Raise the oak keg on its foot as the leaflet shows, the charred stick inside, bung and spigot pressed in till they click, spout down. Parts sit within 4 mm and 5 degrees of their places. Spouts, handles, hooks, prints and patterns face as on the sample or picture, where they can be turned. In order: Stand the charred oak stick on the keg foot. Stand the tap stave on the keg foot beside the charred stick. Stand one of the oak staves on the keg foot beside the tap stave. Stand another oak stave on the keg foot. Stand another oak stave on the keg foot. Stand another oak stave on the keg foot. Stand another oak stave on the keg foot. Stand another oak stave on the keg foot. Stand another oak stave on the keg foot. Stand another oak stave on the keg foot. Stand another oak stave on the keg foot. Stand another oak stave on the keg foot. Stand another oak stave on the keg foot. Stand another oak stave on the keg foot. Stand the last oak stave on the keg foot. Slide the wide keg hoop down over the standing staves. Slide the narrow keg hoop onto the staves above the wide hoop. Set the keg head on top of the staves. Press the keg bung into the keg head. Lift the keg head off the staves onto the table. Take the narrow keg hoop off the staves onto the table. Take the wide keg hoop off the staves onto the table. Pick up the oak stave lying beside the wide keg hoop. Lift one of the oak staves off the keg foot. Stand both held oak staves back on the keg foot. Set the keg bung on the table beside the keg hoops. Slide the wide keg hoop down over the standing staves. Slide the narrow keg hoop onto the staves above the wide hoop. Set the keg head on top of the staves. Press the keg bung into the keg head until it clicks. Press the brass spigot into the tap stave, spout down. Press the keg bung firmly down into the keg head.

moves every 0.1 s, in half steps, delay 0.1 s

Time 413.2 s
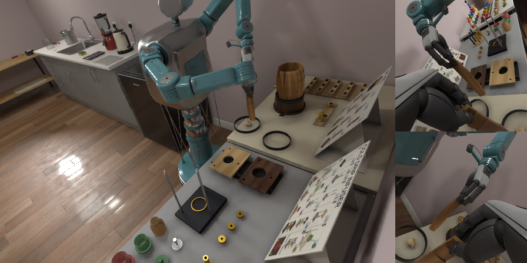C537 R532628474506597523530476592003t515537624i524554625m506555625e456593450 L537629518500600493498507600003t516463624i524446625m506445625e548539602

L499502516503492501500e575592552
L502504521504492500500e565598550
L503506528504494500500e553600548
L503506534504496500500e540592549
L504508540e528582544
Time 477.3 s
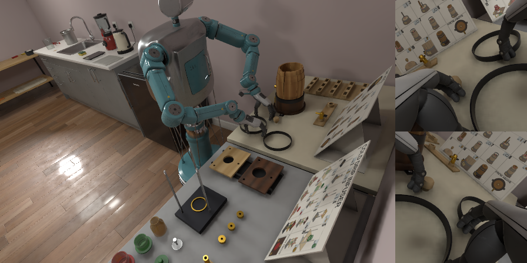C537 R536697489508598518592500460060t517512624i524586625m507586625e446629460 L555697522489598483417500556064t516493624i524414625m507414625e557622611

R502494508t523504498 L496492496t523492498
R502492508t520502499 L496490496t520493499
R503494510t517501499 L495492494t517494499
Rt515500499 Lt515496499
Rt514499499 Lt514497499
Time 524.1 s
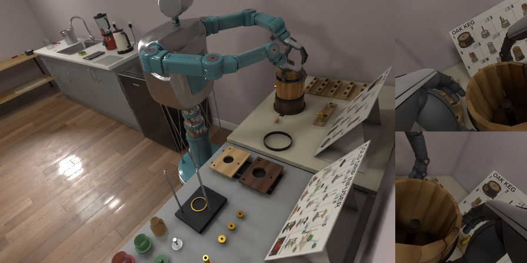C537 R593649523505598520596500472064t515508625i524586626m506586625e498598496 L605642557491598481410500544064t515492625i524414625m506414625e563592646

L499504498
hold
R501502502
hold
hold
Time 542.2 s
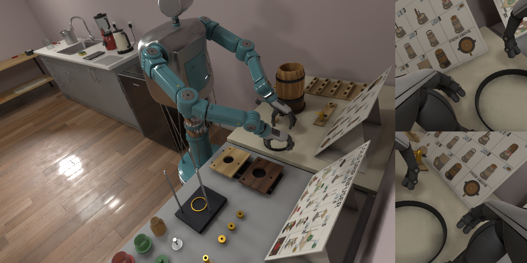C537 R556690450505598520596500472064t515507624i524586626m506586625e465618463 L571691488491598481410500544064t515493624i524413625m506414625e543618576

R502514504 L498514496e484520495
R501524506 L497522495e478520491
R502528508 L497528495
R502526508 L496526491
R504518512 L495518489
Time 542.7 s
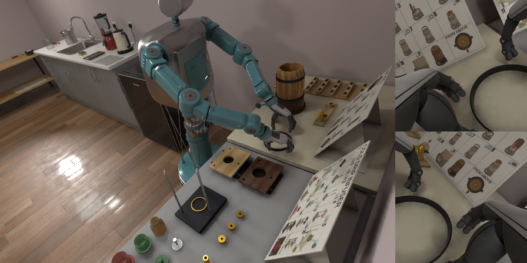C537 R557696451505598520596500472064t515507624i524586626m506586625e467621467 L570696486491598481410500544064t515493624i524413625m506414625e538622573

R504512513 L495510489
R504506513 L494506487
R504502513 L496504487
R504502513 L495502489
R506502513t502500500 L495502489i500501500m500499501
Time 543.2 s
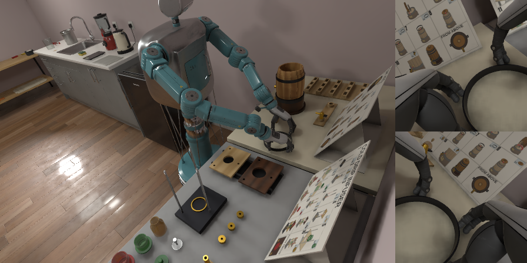C537 R558698454506598520596500472065t512507624i523587626m506586625e468622468 L569698483491598481410500544065t512494624i523413625m506415625e532622568

R506502513 L494502487500500500500
R504502513i501501499 L492502488t504498500i501501500
Rt504506500i501499500m500498500 Lt506497501m500498501
Rt505510500i501496500m500496500 L492502493t508496501m500498501
Rt505513500i501494500m500495499 Lt509495501m500497501
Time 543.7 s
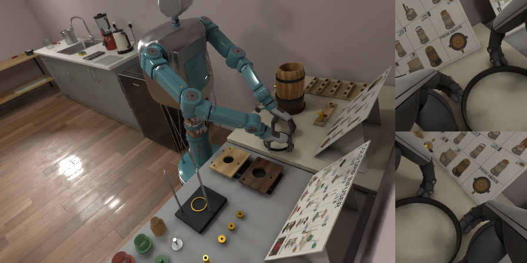C537 R558698455505598520596500472065t510507624i523589625m506585625e468622468 L569698483492598482410500544067t510496624i523413625m506415625e529621565

Rt506511500 Lt508497501m500499501
Rt506509500i501494500m500498500 Lt506494501i500503500m500502500
R505500511t506505501i501495501m500501501 L492500493t505490500i500505500m500504499
R506496513t506503501i501496501 L492496493t505487500i500506500m500505499
R506488513 L493490495
R505480515t506503501m500501500 L494478496m500502500
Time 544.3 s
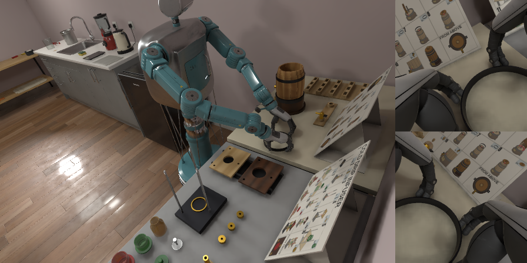C537 R558697455505598520596501472064t509508624i523590626m506583625e468622467 L569698482491598482410500543063t509494624i523412625m506419624e530621566

R505472515i501497500 L494470496t506492501i501505500m500500501
R505468515i501496500e493478481 L494466496t507494501m500499501
R505470515t506509500i501495500m500498500 L494466496t507496501i501504501m500498501
R505470515t506512500i501493500m500497499 L494466496i501504500
R504474516t507513500 L494472496t507496501i501503500
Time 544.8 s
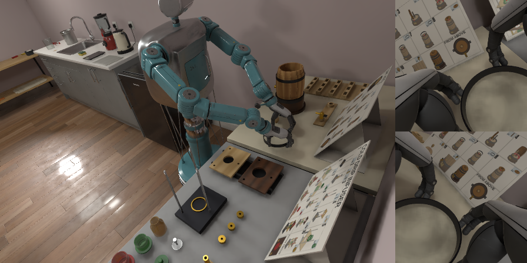C537 R558691456505598519596500472063t509507624i523589625m506582625e466617463 L569691484492598482410500543064t508495624i523412625m506419625e539619572

R504480513t507509500i501494500m500499500 L493478495i501504500
R504488512t507506500i501496500m500501500 L493484495t507494500
R505494511t507504500 Lt507492500i501505500m500501499
Rt507503500i501497500m500502500 Lt507490500m500502499
Lt507493501m500501500
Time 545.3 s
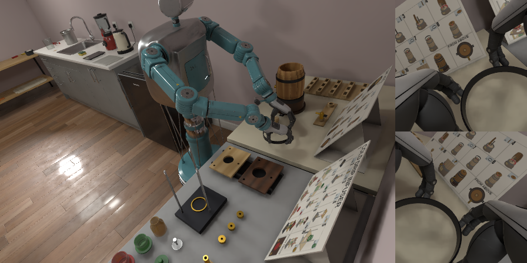C537 R558687457505598520596501472062t509508624i523589625m506582625e465616461 L569687484491598482410500543064t508495623i523412625m506419625e541619573

Rt507503501m500502501 Lt507495501i501504500m500499500
R504494512i501498500 L494494492t507496501i501503500
R504488512t507502501 L494486492t507496501m500498500
R505476511 L494474492t507496501
R506462513 L494458492t507496501
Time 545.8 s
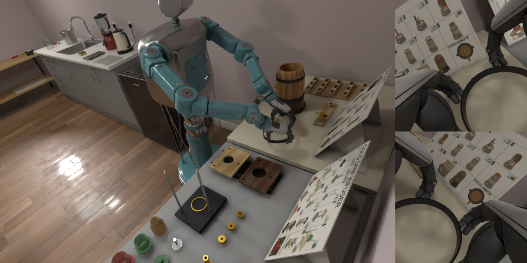C537 R558684457505598520596501472065t508507624i523588625m506584626e464615460 L569684484491598482410500543066t508496624i523413625m506418625e542618574

R508444516 L496442496t507496501e525470510
R511428522 L499424503t507495501e536462518
R512416530t507503501m500501500 L504414512498502501500t508492501i501504500m500501500e540460527
R517412539502500499500 L507410519t508488501i501506501m500503500e541460533
R519410542502502499500 L512408523498502501500e540456536
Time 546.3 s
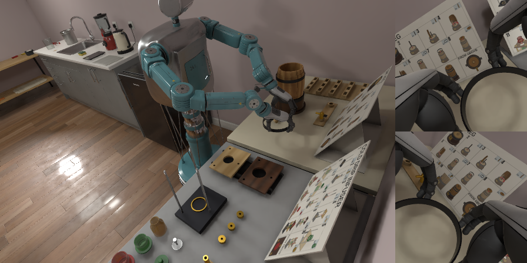C537 R560667461505598519596500472066t508506624i522588625m506584625e463606456 L571667488492598482410500544065t508496624i523413625m506418625e551609580

R520410546t507506501m500499500 L512408525i501506500
R520408546502502499500t507510500i501495500m500497499 L513406527498502501500t508491501i500506500
R520408546t507514500i501493500m500495499e519456502 L512406528499504503500
R521412547t507513500e523454506 L512410530t508493501i501505500m500499500
R523418551502502499500t507509500i501495500m500499500 L514418533t508494501i501504500m500498500
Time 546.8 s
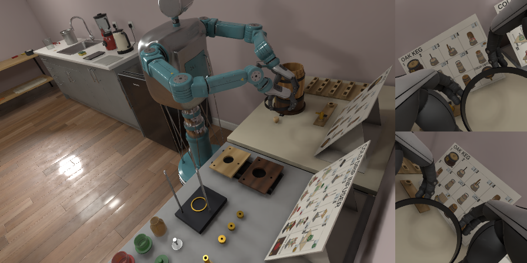C537 R565644470506598519595500470062t508508624i522589625m506580625e466595456 L576644496491598482411500546063t507495624i522412625m506420625e560598590

R527430558t508506501i501496501m500502501 L520428539498504501500
R530444565502502499500t508505501 L523442547
R534458573502502499500t508504501i501496500m500503500 L527458554500504500500t508491501i501506500m500501500
R537472580500504500500t508504501i501497500 L530472561500506500500t508488501i501507500m500502500e519484564
R538484586t508503501 L534484568498506501500e517488570
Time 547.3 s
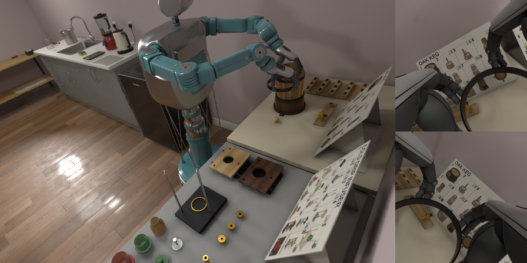C537 R572631484506598519594500467064t507507624i522589625m506583625e476589462 L584631511490598483412500548064t507494624i523412625m506419625e565592604

R541494591502504499500 L536492573498506501500
R542498593502504499500t508505500e553490557 L536496573t508491500i501506500
R542498593502504499500t508508500i501496500m500499500e553490561 L536498573498506501500t508493500m500499500
R542498593501504497500t508511500i501494500m500497500e553492567 L538498573498506501500t508495500i501505500m500498500
R542500593502504499500t508508501i501495500m500498500 L537498575498506501500t508496501
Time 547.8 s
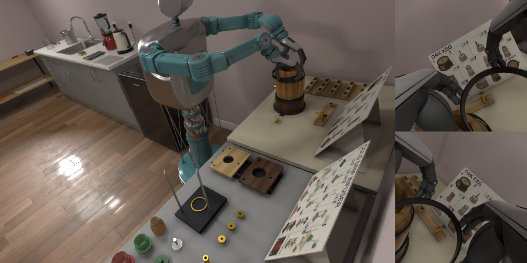C537 R582631506507598519593500463064t507507623i522589625m506583625e489587476 L595631531489598483414500552064t507494623i523411625m506420625e567592625

R541496591502504499500t508506501i501496500m501500500 L536496572t508496501i501504500m500498500
R538498586t508505501i501497500m500501500 L533500566500506500500t508496501
R534498577501502497500t508505501m500502500 L528498557t508496501
R527498564501504497500t508504501i501498500 L522498545498504501500t508497501m500499500
R520498550 L514498533
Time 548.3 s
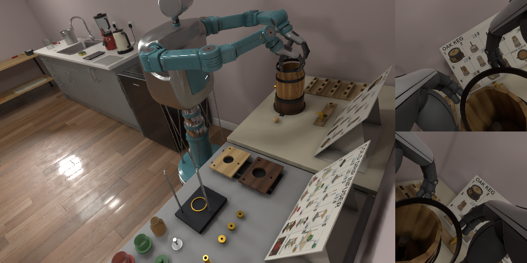C537 R591631524508598518592500460065t507506623i523588625m506583625e498587494 L605631549489598483416500555066t508496623i523412625m506418625e565593639

R516498537t508504501 L507498519i501503500
R510498524502500499500 L502498508t508494501i501504500
Rm500501500 L497498499500502500500t508492501i501505500m500502500
Rt508504501 Lt508491501
R503496510i501499501
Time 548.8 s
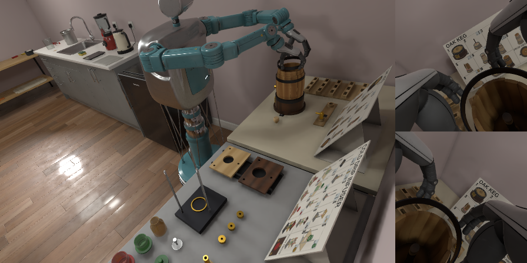C537 R593631527508598518591500459065t507506623i523588625m506584625e499587498 L607631553489598484417500556065t508495624i523412625m506418625e564593642

Lt507493501
Rt508505501 Lt507495501i501504501m500499500
R500500509t508509501i501496500m500498500 L494500492t507496501i501503501
R499506507t508513501i501494500m500496500 L493506490m500498500
R501510506t508514501i501493500 L491510491t508494501i501504500m501500500
R501512506t508513500 L491510491t508489501i501507500m500502500
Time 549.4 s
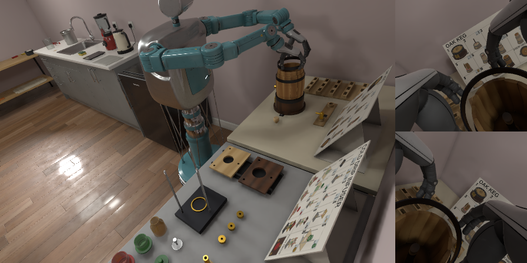C537 R593632527508598518591500459063t507507624i523589625m506582625e499588498 L607632552489598484417500556066t508495624i523412626m506418625e564593641

R500510509t508509500i500495500 L491510491t508487501i501508500m500504500
R500508509t508507500i500496500m500501500 L491510491
R503506510t508505501m500502500 L491508491t507488500
R503506510t509504501i501497500 L494506492t507490500i501507500m500499500
R501504511t509504501m500502500 L494504492t507493500i501506500m500498500
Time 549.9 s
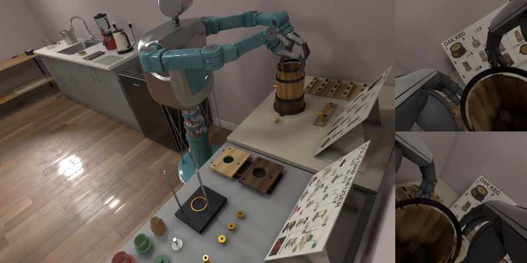C537 R593635527508598518591500459063t507507624i523589625m506582625e499589498 L607635552489598484417500555062t508493624i523411625m506421625e564594641

R501504511t509504501m500502500 L494504492t507495501i501506500m500497500
Rt508503501 Lt508496501i501505500e500496500
Ri501498500 L492502493t508496501i501504500m500498500
Rt508505501i501498500 Lt508496501
Rt508509500i501496500m500498500 Lt508494501i501504500
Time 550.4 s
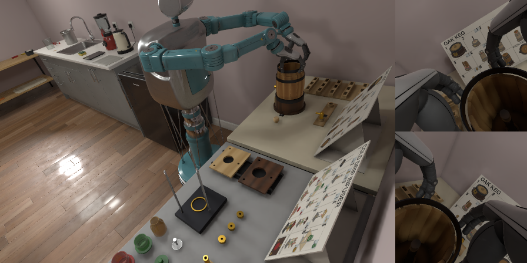C537 R593636527508598518591500459065t507506624i523588625m506584625e499590498 L606636552489598484417500555066t507495624i523412625m506418625e564594642

Rt508512500i501495500m500497500 Lt508492501i501505500m500501500
R503502510 L493502490t508489501i501506501m500502500
R504502513t508509501m500499500 L492502488
R505502515t508507501i501496500m500501500 L490502485t508490501i501506500
R506502517t508505501i501497500 L489502483t508490501m500501500
R507502519t509505501m500502500 L487504482t509488501i501507500m500502500
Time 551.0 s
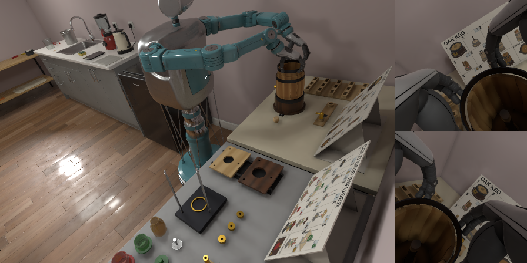C537 R593636527508598518591500459063t506507623i523588625m506582625e499590499 L607636552489598484417500555064t506495624i522412625m506420625e564594641

R506502521i501498500 L487504482t510489501m500501500
R506504521t510506501 L486504480t510491501i502506500m500499500
R506506521t510506501 L486506480t511493501i502505500m500498500
R506506521t512508502 L486508480t512495501m500497500
R505508520t512512502i501494501m500498500 L486508480t513495502i502505501
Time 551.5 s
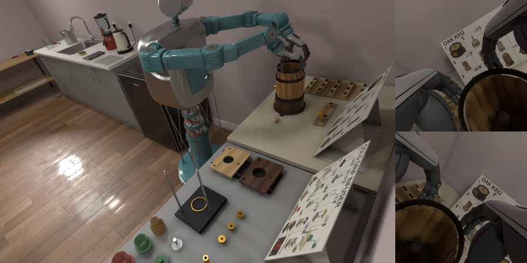C537 R594636528508598518591500459068t503504623i522590625m506583625e500590501 L606636551489598484416500555065t501495623i521411625m506419625e564594640

R506510517t513517502i501492501m500496500 L487510482t514492502m500499500
R504512518t513521501i501489501m500494500 L487510482t514489502i502507500m500502500
R503512519t514521500m500495499 L486512485t514484502i502511500m500504500
R504510521t515520501 L487512487t514481501i502512500m500505499
R504510522t515516501i501490500m500501499
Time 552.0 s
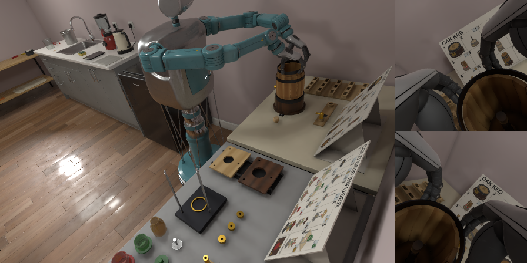C537 R594638528508598518591500459062t500507622i522590625m506577624e500591501 L606638551489598484416500555065t501495622i522409625m506421625e564595640

Rt515511502i501492500m500503500 Lt514486502i502511501m500501500
Rt515509502i501493500m500504501 L486506485t514490502i502509501m500498501
Rt515507502i502494500 Lt514493502i502509501m500497501
Rt515506503m500503501 Lt514494502i502508500m500497500
Rt515505502i502495500 Lt514496502i502507500m500497500
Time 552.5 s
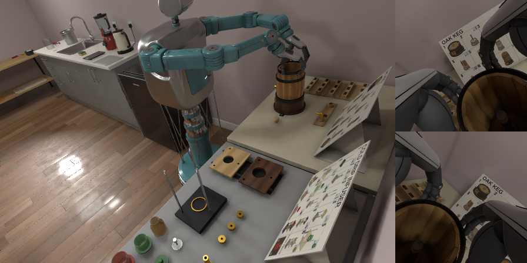C537 R594638528508598518591500459065t500506622i522591625m506582625e500591501 L606638551489598484416500555066t501495622i522409625m506420625e564595640

R503506525i502495501m500502500 L486506485t514494502i502508500m500499500
R504506527t516507502 L483506484t514490502i502509501m500501500
R503504530t516511503i501492501m500498500 L483506484t514485502i502511501m500503500
R504504527t516516502i501490500m500496499 L482506482t515484502m500504500
R504504527t517521501i501488500m500494499 Lt515482501i501513500m500504499
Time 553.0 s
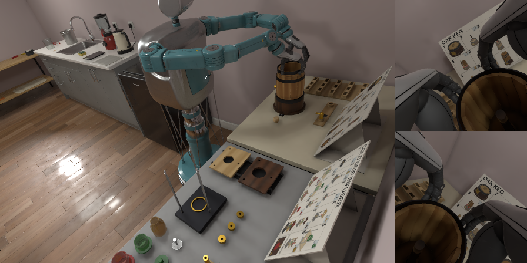C537 R594639529508598518591500459066t498505622i522591625m506580625e500591502 L606638550490598484416500555065t499495622i522408625m506421625e564595640

R503506530i501488500 L482508482t515484501m500502499
R503508530 L482512482t516486502i502512500
R503510528t518515502i502490501m500499500 L482514482t516490502i502510500m500499500
R503510525t518512503i502491501m500501501 L484512481t516492503i503509501
R503510525t518510503i502492501m500502501 L484512481t516493503i503508501m500498501
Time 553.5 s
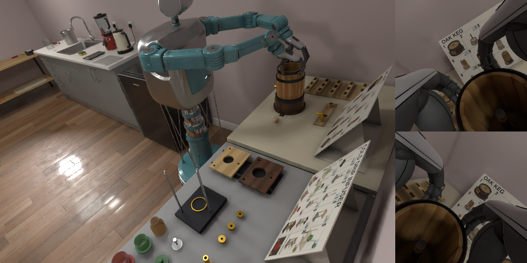C537 R594640529508598518591500459065t497506621i522592625m506579625e500592503 L606639551490598484416500555066t499495622i521409625m506420625e564595640

R503510525t518508503i502493501m500503501 L484512481t516494503m500498501
R503510525t518508503m500502500 L482510482t517491503m500499500
Rt518510503 Lt517485502i502511500m500502499
Rt518514502i501490500m500498499 Lt517480502i502514501m500505499
Rt518520502i501488500m500495499 L484506481i502514500
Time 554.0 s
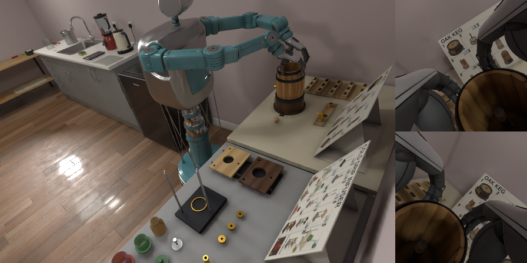C537 R594640530508598518591500459067t497505621i522592625m506582625e500592503 L605640551490598484416500555067t498496622i521408625m506420625e564596640

Rt518521502i501487500
Rt518519502i501488501 L483508479
R503508523502500499500t518514502i501490500m500501500 L482508482496502504500
R503510525t518511502i501491500m500502500 L482510482
R503510525502498499500t518509503i501492500m500503500 L482510482
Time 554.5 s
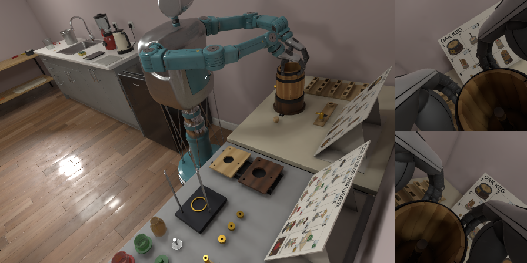C537 R594641530507598517591500459065t496505621i522591625m506580625e500592504 L605641551489598483416500555066t498495622i521408625m506421625e564596641

R503512525t518508503i501493500 L484508481t517483502i502513501m500502500
Rt519507503i501494501m500502500 L484510481t517484502
R503510523t519509503i502493501 Li502512501m501501500
Rt518513503i502491501m500498500 Li502513500
Rt518517503i501489501m500496500 Lt517483502m500502499
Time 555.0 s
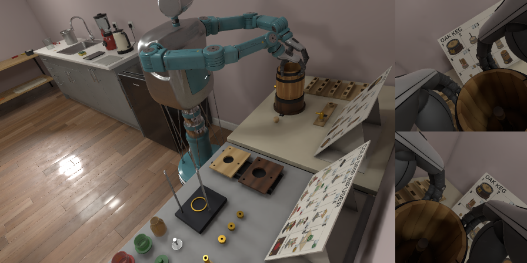C537 R594641530507598517591500459067t496505621i522592625m506582625e500592504 L605641551489598483416500555066t498495622i521408625m506421625e564596641

Rt518520502i501487501m500495500
hold
R502506521t518517502i501488500m500498500 L485508483
R500506518505500497500t518515502i501489500m500499500e501496497 L487506487t517485502i502512501m501501500
R497504513t518513502i501490500m500501500e500496491 L488504490497504499500
R497504508t518511503i501491501m500502500 L493502495t516486502m501500500
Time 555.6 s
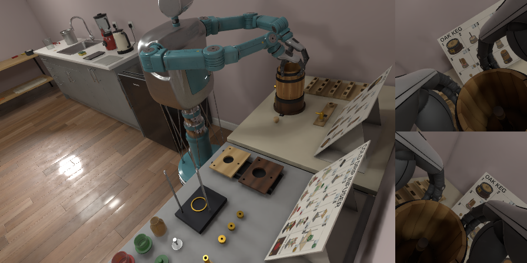C537 R594642530508598518591500459064t497507622i523592625m506579625e500592502 L605642551488598483416499555065t499495622i522408625m506421624e564597641

R497502504t517508503i501492501 L496502497498502501500
R496502502t516507502i501493500m500503500 L497502499t514487502i501511500
R496502502t514505502i500494500 L497502499t513489501m500499500
Ri500495500 Lt512491501i501508500m500498500
Rt511504501m500501500 Lt510494501i501506500
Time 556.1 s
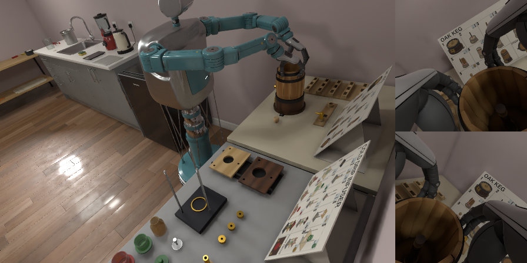C537 R593642528508598518591500460064t505507623i523590625m506582625e499592499 L606642552488598483417500556063t505494623i523411625m507421624e563596642

Ri500496500m500501500 Lt510495502m500497501
Rt510503501 Lt509496502i500505501
R501500506 L496500496t509496501
R497500499 L499500503t509495501
R494500492 L503500510t509490501i500507500m500502500
R491498487 L507498514t508487501i500508500m500503500
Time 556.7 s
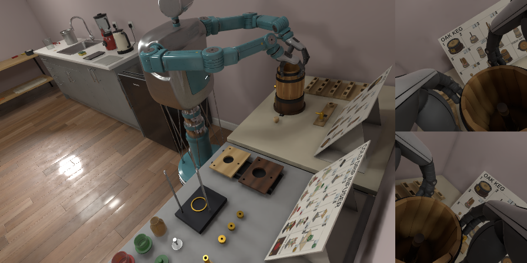C537 R592642527508598519592500460062t510508624i523587625m506583625e499592497 L607641554488598483417500556063t510494624i523413626m507418625e563596643

R489496483 L509496518m500503499
R488492479t503500500m500502500 L511492522t503493500i501505500m500503500
R488488477t501498500m500503500 L511490522t501501500i501499500m500496500
R489486478 L510486520t500508500i501496500m500494501e497486513
R493488486 L508488516t500509500i500494500m500493500
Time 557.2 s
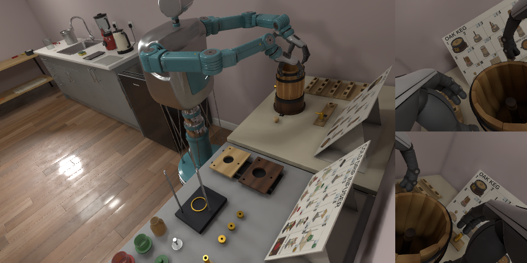C537 R589639522509598519591500459063t515508624i523586625m506586625e496591490 L609639559488598483417500556053t515486625i524418626m507418625e562595646

R496494493
hold
hold
R500500500 L500500500
R499500498
hold
